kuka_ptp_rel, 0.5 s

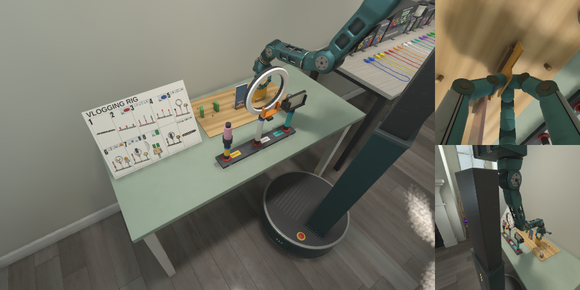R joints 7 15 70 -9 -51 -165, 503 -62 96, -8 3 -100, -94 32 9, 0, tips 0 -10 152, 6 3 151, -6 3 151. Torso joints 838. Base. Camera -63 873 846, 45 -47 -76, -72 -69 0

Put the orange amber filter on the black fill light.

PTP_REL {A1 3.58, A2 -5.69, A3 17.87, A4 -0.52, A5 -12.18, A6 0.95}
GRIP(17.1)
SET_index({index_x 1.4, index_y -0.4, index_z 0.7})
SET_middle({middle_x -1.2, middle_y -0.5, middle_z 0.7})
